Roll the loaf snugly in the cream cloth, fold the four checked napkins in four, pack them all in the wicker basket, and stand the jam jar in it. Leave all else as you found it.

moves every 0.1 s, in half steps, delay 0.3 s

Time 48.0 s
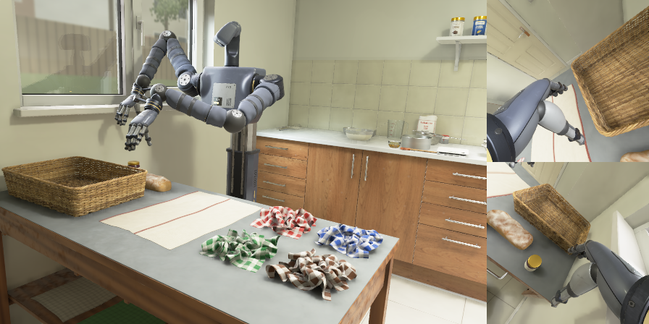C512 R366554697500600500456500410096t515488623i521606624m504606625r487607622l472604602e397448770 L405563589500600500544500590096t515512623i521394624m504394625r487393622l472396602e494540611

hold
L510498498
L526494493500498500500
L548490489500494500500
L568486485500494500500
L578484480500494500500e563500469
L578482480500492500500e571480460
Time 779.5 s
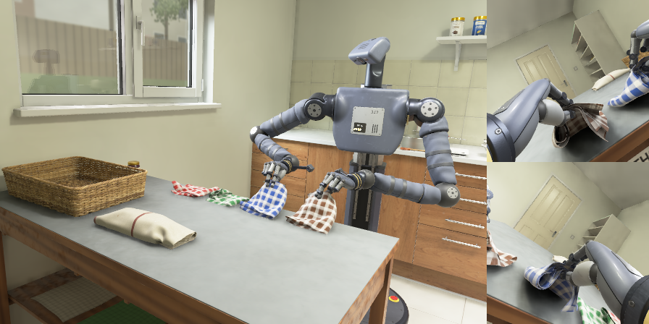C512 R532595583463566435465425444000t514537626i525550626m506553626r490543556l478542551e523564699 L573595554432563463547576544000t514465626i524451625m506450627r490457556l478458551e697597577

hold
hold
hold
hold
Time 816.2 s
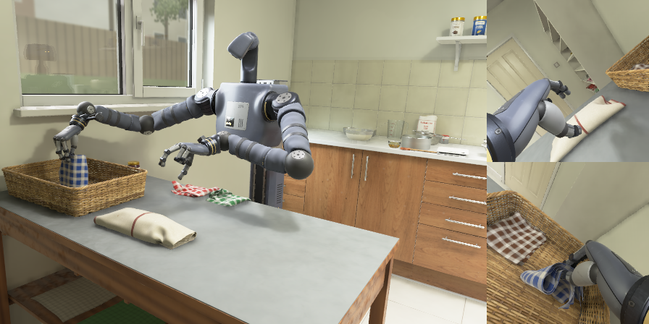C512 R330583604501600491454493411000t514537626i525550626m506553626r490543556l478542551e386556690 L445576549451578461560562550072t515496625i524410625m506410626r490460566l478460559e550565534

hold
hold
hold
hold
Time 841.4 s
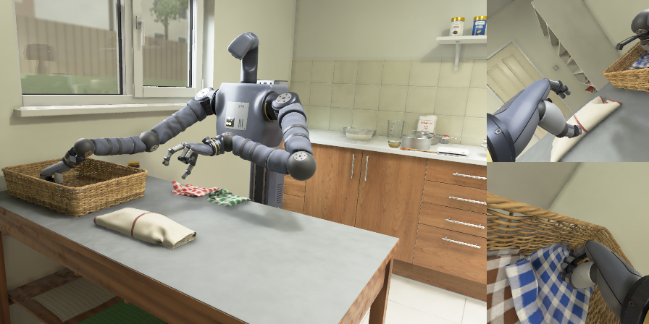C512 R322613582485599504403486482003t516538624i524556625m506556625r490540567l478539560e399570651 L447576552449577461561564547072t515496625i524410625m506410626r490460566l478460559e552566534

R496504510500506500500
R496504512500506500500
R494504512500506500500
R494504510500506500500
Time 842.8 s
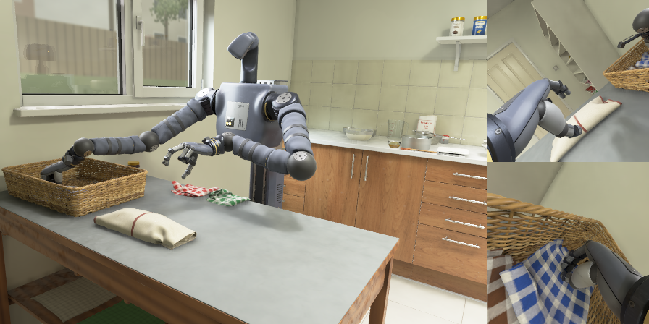C512 R320613586486599506401486491004t515537625i524556625m506556625r490540567l478539560e399570652 L447576552449577461561564547072t515496625i524410625m506410626r490460566l478460559e552566534

R492506508500508500500
R492506508500506500500
R492506508500506500500
R490506510500506500500
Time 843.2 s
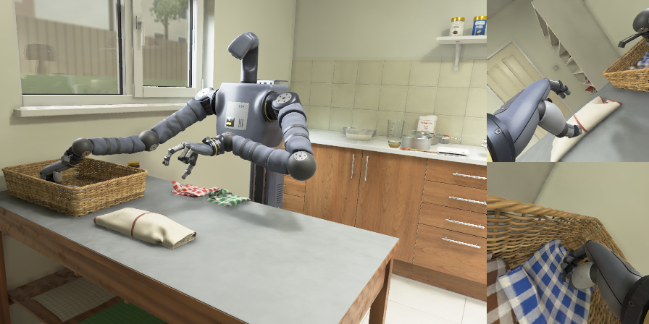C512 R319613588486599506401486495004t514537624i524556625m506556625r490540567l478539560e399569651 L447576552449577461561564547072t515496625i524410625m506410626r490460566l478460559e552566534

R492506510502506500500
R492506510502508500500t500500501
R492506508500506500500
R494506506500504500500
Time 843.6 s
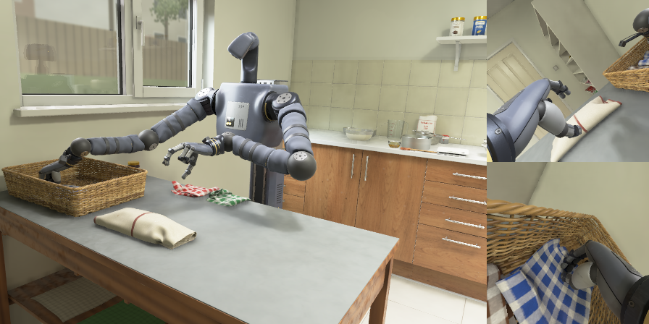C512 R317613589486599507401486501004t514537624i524556625m506556625r490540567l478539560e398568650 L447576552449577461561564547072t515496625i524410625m506410626r490460566l478460559e552566534

hold
Rt500499499
hold
hold
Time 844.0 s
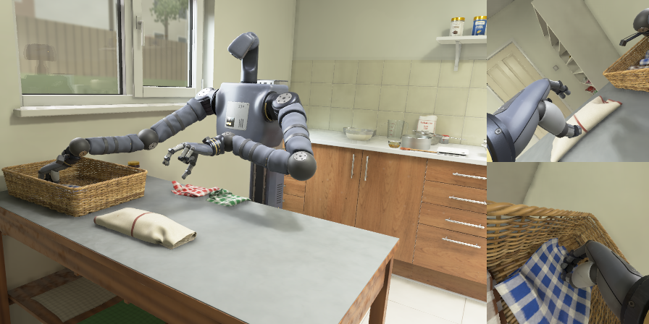C512 R316613591487599507401486505004t515537625i524556625m506556625r490540567l478539560e398567649 L447576552449577461561564547072t515496625i524410625m506410626r490460566l478460559e552566534

R500496500
R500486500500498500500t501500500
R500472500500496502500t501502500i499498500m500499500r500500499
R504460500500494504500t501504499i499497499m500498499l500500499
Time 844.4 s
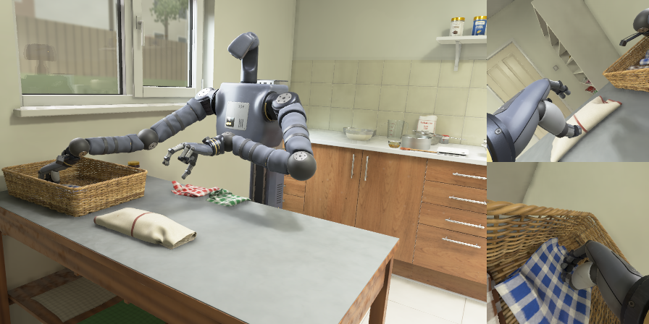C512 R316613591487599508401486505004t515537624i524556625m506556625r490540567l478539560e398567649 L447576552449577461561564547072t515496625i524410625m506410626r490460566l478460559e552566534

R512454500500492504500t500500499i500501500m500501500
R518454500500488504500t500493500i500508500m500507500
R526452497498484506500t499488501i501512500m500511501l501500500
R534450497496480508500t500490501i500510500
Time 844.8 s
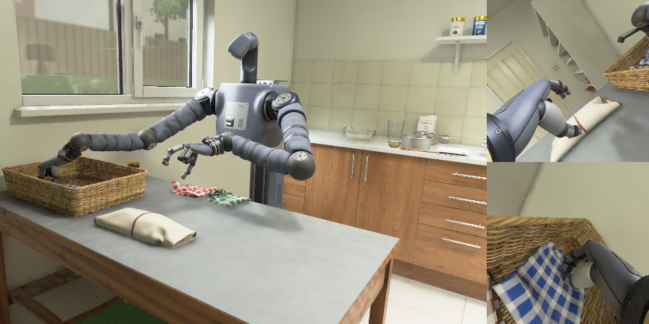C512 R317606591485599507401484502000t516539623i523554625m506555624r490540566l478539559e397568651 L447576552449577461561564547072t515496625i524410625m506410626r490460566l478460559e552566534

R538450497496478506500t500494501
R538448495496478506500m500502500e493504540
R538448495496478508500
R536450495496480506500
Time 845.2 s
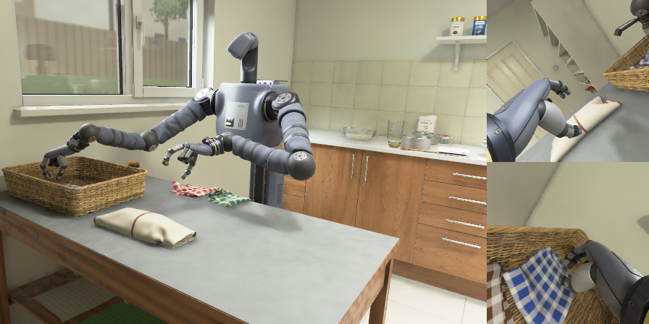C512 R322597590480598504402480491020t515529624i524565625m506565625r490540566l479539559e397571659 L447576552449577461561564547072t515496625i524410625m506410626r490460566l478460559e552566534

R530460497498484504500
R520472498498488504500
R510486498
R502494500500498500500
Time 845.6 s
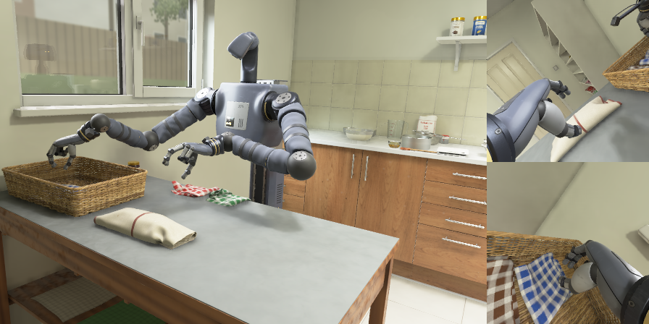C512 R330585589474596497407474475025t515527625i524567625m506567625r490540566l479539559e396572667 L447576552449577461561564547072t515496625i524410625m506410626r490460566l478460559e552566534

R500498500
hold
R504500500t500496500i500504500m500504500
R516494500498496502500t500490500i500510500m500510500
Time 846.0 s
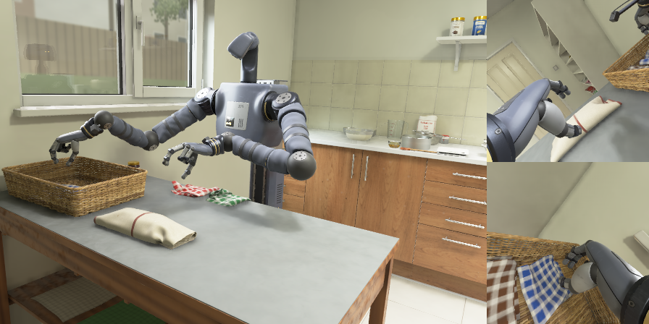C512 R332582589473596495408473471025t515527625i524567625m506567625r490540566l479539559e395572669 L447576552449577461561564547072t515496625i524410625m506410626r490460566l478460559e552566534

R534488499496492504500
R554482501496488506500
R570478500494486508500
R576476498494484508500
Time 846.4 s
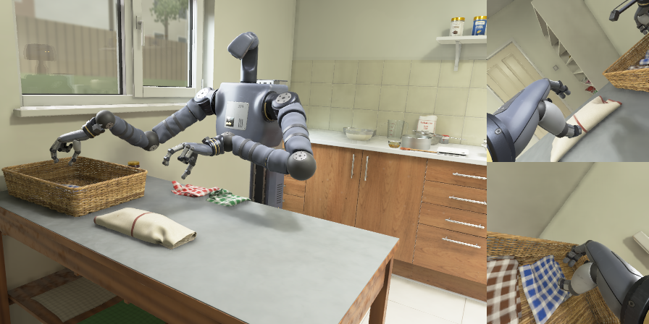C512 R335581588472596494409471470038t515521625i524574625m506573625r490540566l479539559e395572669 L447576552449577461561564547072t515496625i524410625m506410626r490460566l478460559e552566534

R576476498494482508500
R576476498494482508500e505508528
R576478500494482508500t500496500i500504500m500504500
R578484500494484508500t500492500i500507500m500508500
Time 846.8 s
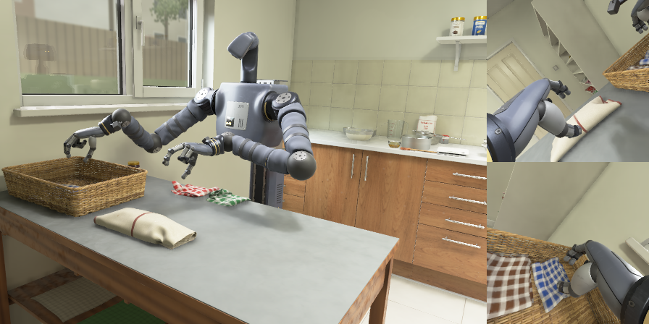C512 R349576588467593487415464461045t515517625i524577625m506577625r490540566l479539559e398576675 L447576552449577461561564547072t515496625i524410625m506410626r490460566l478460559e552566534

R580490502494484508500t500493500
R580498504492484508500i500504500
R580504508492486508500m500501500
R582506510494486508500
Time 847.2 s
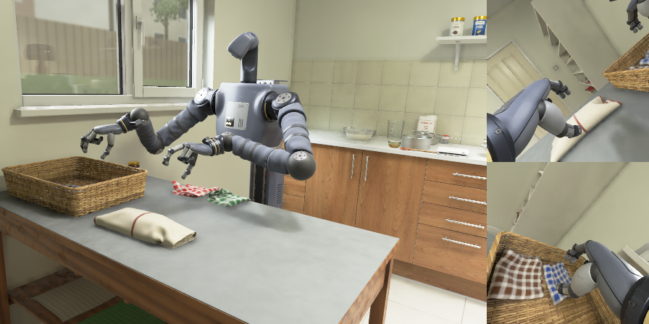C512 R366572588463590478423457453055t515512625i524582625m506582625r490540566l479539559e399578680 L447576552449577461561564547072t515496625i524410625m506410626r490460566l478460559e552566534

R582508508494486508500
R582508508492486508500e520518520
R580506508492488508500e518516518
R564506507494490506500
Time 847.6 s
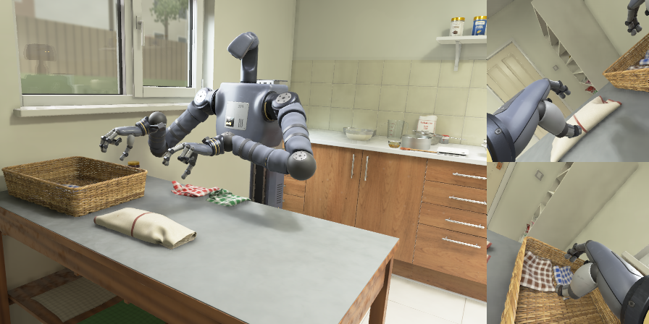C512 R383572589460586469432449447060t515509625i524584625m506584625r490540566l479539559e404583686 L447576552449577461561564547072t515496625i524410625m506410626r490460566l478460559e552566534

R544504503496492504500
R524504501
hold
R500500500
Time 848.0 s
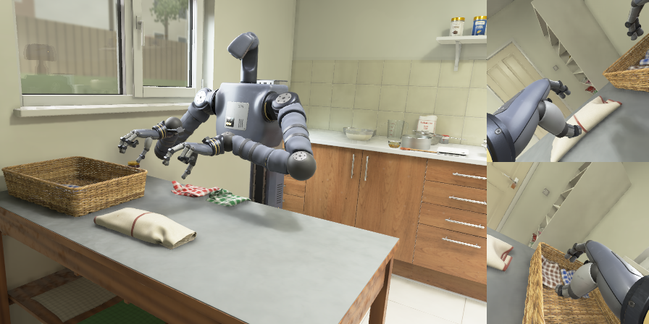C512 R399574590458582461439443445060t515509625i524584625m506584625r490540566l479539559e408586689 L447576552449577461561564547072t515496625i524410625m506410626r490460566l478460559e552566534

hold
hold
B494500500
B483500500
B470500500
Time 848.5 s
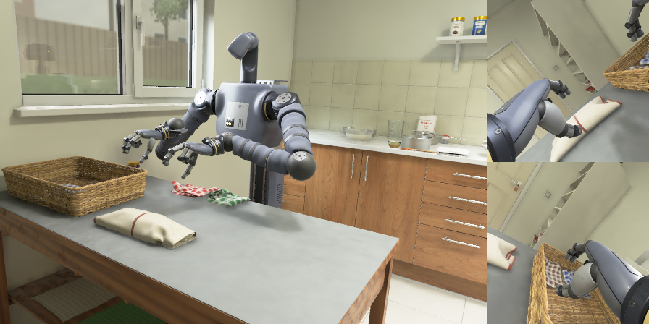C512 R401574590458582461440443444060t515509625i524584625m506584625r490540566l479539559e409587690 L447576552449577461561564547072t515496625i524410625m506410626r490460566l478460559e552566534

B459500500
B450500500
B443500500
B438500500
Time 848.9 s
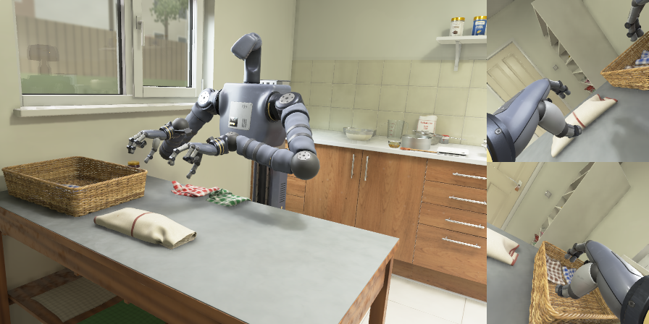C512 R406574597458582461440443444060t515509625i524584625m506584625r490540566l479539559e414587695 L452577559449577461561564547072t515496625i524410625m506410626r490460566l478460559e556566539

B435500500
B435500500
B438500500
B443500500
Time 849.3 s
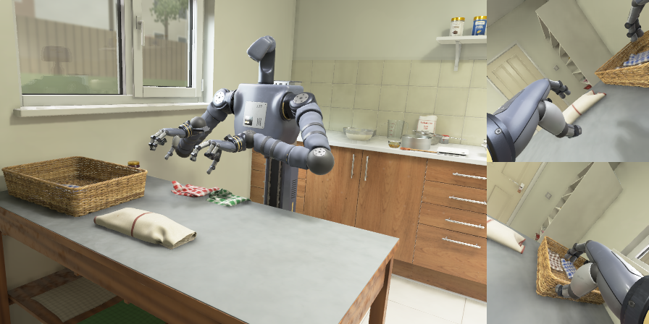C512 R421574613458582461440443444060t515509625i524584625m506584625r490540566l479539559e429587712 L467576575449577461561564547072t515496625i524410625m506410626r490460566l478460559e572566557

B450500500
B459500500
B470500500
B482500500
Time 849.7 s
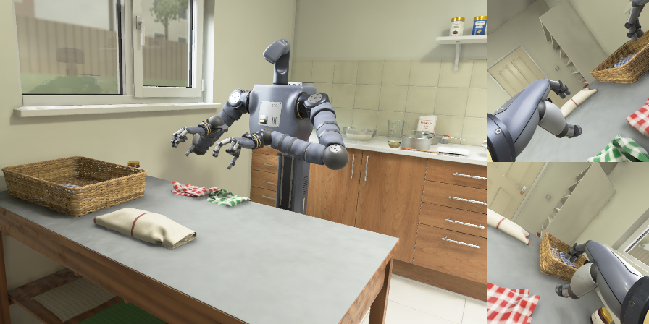C512 R441573636458582460440442444060t515509625i524584625m506584625r490540566l479539559e447587733 L487576598449577461561564547072t515496625i524410625m506410626r490460566l478460559e590566577

hold
hold
hold
hold
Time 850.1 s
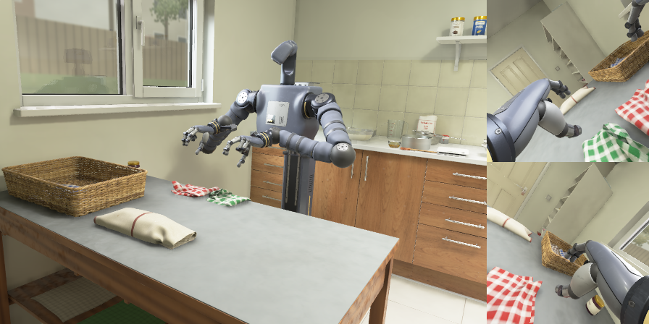C512 R448573645458582460440442444060t515509625i524584625m506584625r490540566l479539559e456587743 L495576607449577461561564547072t515496625i524410625m506410626r490460566l478460559e599566588

hold
hold
hold
L506510508498502504500
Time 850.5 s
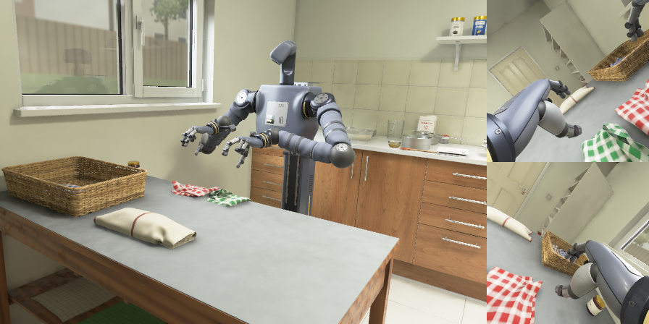C512 R448574644458582461440443444060t515509625i524584625m506584625r490540566l479539559e456587743 L494576606449577461561564547072t515496625i524410625m506410626r490460566l478460559e599566588

L514522520494502508500
L525536531490502512500
L531544539488504514500
L533550543488504516500e539532529
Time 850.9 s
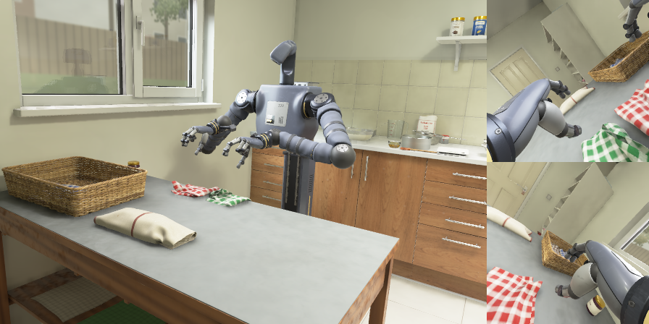C512 R447574644458582461440443444060t515509625i524584625m506584625r490540566l479539559e456587743 L495578607447575461560566546072t515496625i524410625m506410626r490460566l478460559e599566588

L533550543488504518500e535528529
L533550543488506518500e533528529
L533550543488506516500e529528529
L529554539488504516500e521528532
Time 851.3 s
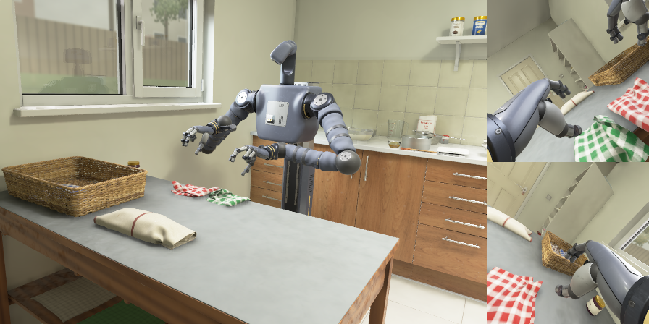C512 R448574644458582461440443444060t515509625i524584625m506584625r490540566l479539559e456587743 L501587615438565456553576538072t515496625i524410625m506410626r490460566l478460559e607573594

L525560535488502516500e513528532
L523568530488502516500e505530532
L519572526490500516500e497530532
L510570518492500512500e489528528
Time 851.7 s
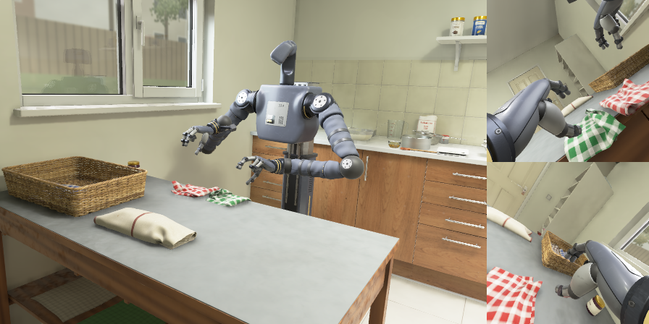C512 R448574644458582461440443444060t515509625i524584625m506584625r490540566l479539559e456587743 L507598624429553453544585530072t515497625i524410625m506410626r490460566l478460559e613579600

L502564510492500510500
L494556498494500506500
L490548490498500504500
L490536488498500502500
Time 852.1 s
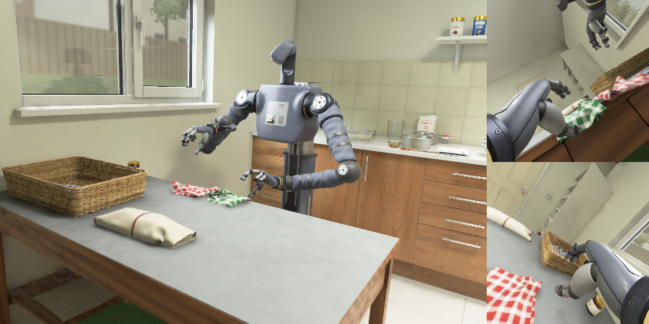C512 R448574644458582461440443444060t515509625i524584625m506584625r490540566l479539559e456587743 L510612629424542450535591523072t515497625i524410625m506410626r490460566l478460559e612586607

L492524492498500502500
L496512496
hold
L500500500
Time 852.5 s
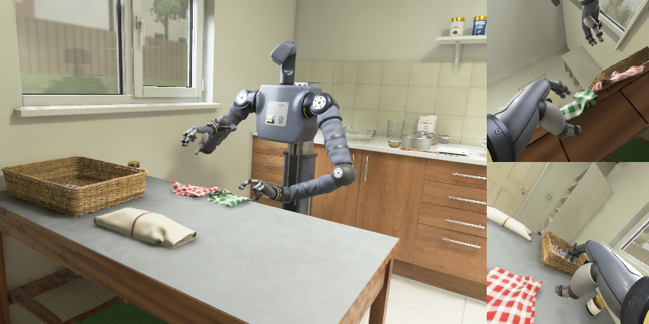C512 R448574644458582461440443444060t515509625i524584625m506584625r490540566l479539559e456587743 L509621627423538449532593521072t515497625i524410625m506410626r490460566l478460559e609589610

hold
L498500496
L488500480
L475500465
L469500457
L471502457e482490482
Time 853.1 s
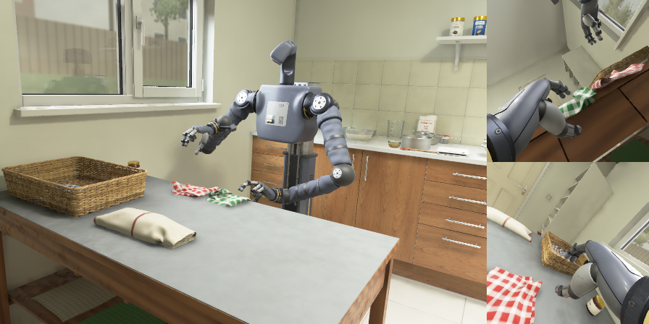C512 R448574644458582461440443444060t515509625i524584625m506584625r490540566l479539559e456587743 L508623627422537449531593521072t515497625i524410625m506410626r490460566l478460559e608590611

L477500464e484490484
L483500474
L486500478
L488498482t500501500
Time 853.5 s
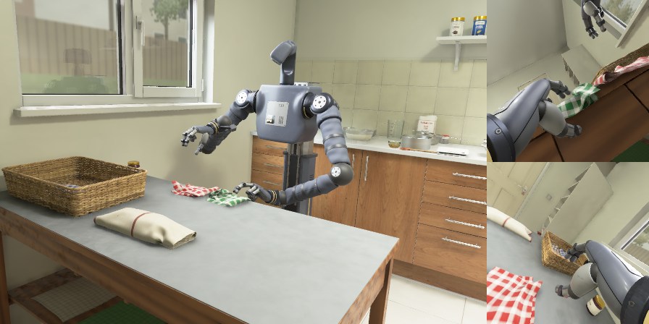C512 R448574644458582461440443444060t515509625i524584625m506584625r490540566l479539559e456587743 L502623618422537449531593521072t515497625i524410625m506410626r490460566l478460559e605588608

L494490490t500496500i500502500m500502499
L500484498t500498500i500503500m500503500
L502484504t500494500i500504500m500503500
L502488506t501484499i499509500m500509499r500500497l501500498
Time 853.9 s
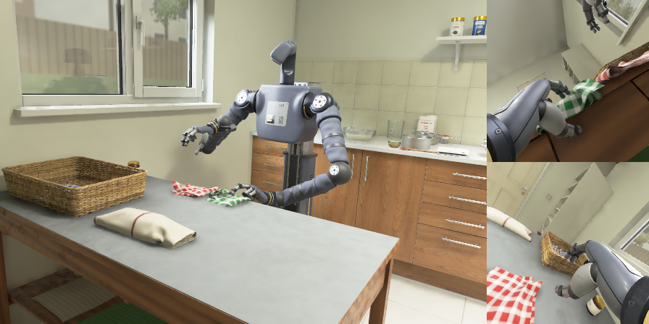C512 R448574644458582461440443444060t515509625i524584625m506584625r490540566l479539559e456587743 L499623613422537449531593521072t515497625i524410625m506410626r490460566l478460559e603587606

L504490504t500497500i500502500m500502500r500499500l501500500
L504490504t499500500i500503500m500503500r500500501
L502488502t499502500i500505500m500504501
L502488502t500501500i500505500m500505500
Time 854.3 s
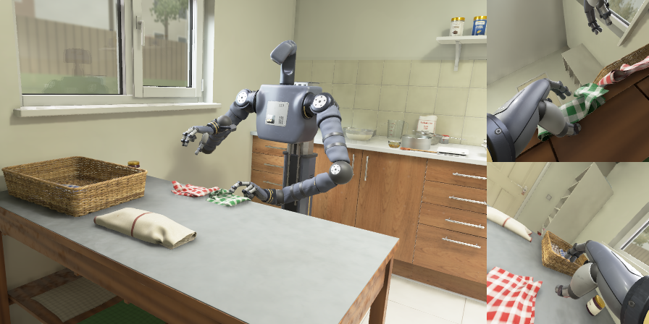C512 R448574644458582461440443444060t515509625i524584625m506584625r490540566l479539559e456587743 L499620613422537449531593521059t515489625i524415625m506415625r490460565l478460559e604586605

L502486502i500504500m500505500
L502486502t501490499i500504500m500504499r500500499
L502488502t500497500i500501500m500501500r499500500
L502488502t500498500i500502500m500501500r500500501
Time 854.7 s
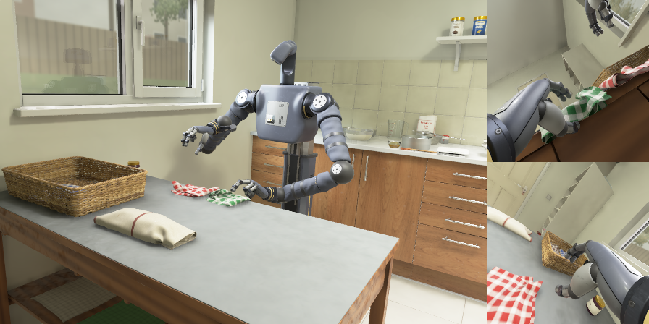C512 R448574644458582461440443444060t515509625i524584625m506584625r490540566l479539559e456587743 L499617614423538449531593521053t515489625i524421625m506420625r490460566l479461559e605586605

L502488500t499500500i500499500m500499500r500500501
L502488500
L502488502t500499500
L502488502
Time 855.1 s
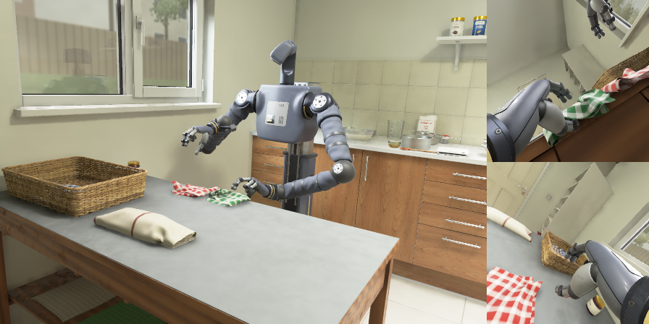C512 R448574644458582461440443444060t515509625i524584625m506584625r490540566l479539559e456587743 L500615614423538449531593521046t515484624i524423625m506423625r490460566l479461559e606585604

L502492502
hold
hold
hold
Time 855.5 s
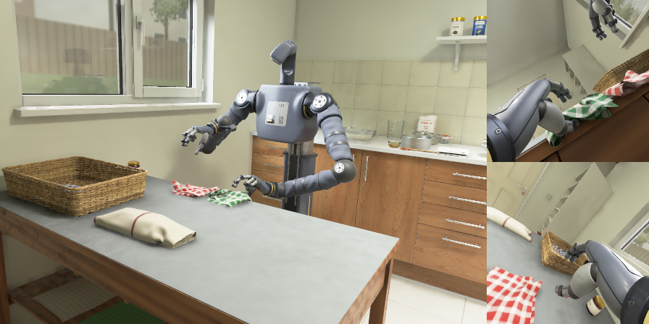C512 R448574644458582461440443444060t515509625i524584625m506584625r490540566l479539559e456587743 L500612615423537449531593520046t515484624i524423625m506422625r490460566l479461559e607584604

hold
L500500500
hold
hold
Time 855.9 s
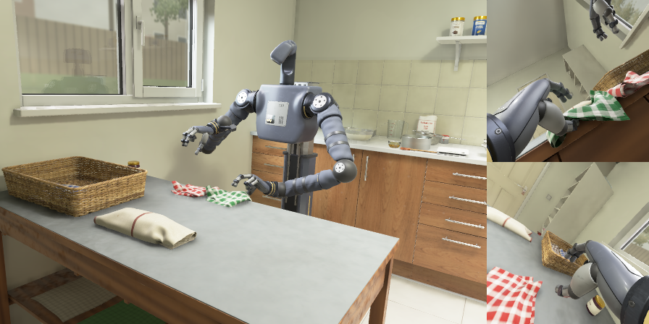C512 R448574644458582461440443444060t515509625i524584625m506584625r490540566l479539559e456587743 L500612615423537449531593520046t515484624i524423625m506422625r490460566l479461559e607584604

hold
hold
hold
hold
